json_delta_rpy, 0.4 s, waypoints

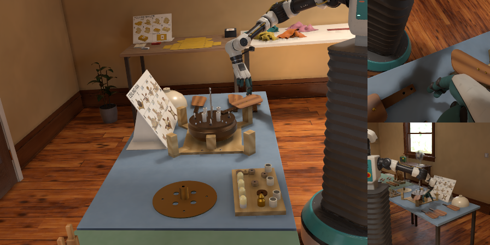R 267 -536 885, -12 -24 -96, 25 93 -27, 93, tips 15 -7 124, 24 100 125, 6 101 125, -10 40 66, -21 39 59. Base. Camera 1677 866 1524, -54 -75 -38, -79 61 -9

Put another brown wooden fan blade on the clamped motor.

{"arm": {"position": {"x": -49.5, "y": -16.4, "z": -16.9}, "rotation": {"roll": 3.7, "pitch": -2.3, "yaw": 29.4}, "thumb": {"thumb_x": 0.1, "thumb_y": -0.7, "thumb_z": 0.1}, "middle": {"middle_x": 0.0, "middle_y": 0.2, "middle_z": 0.0}, "ring": {"ring_x": 0.0, "ring_y": 0.0, "ring_z": -0.5}, "little": {"little_x": 0.2, "little_y": -0.1, "little_z": 0.1}}}
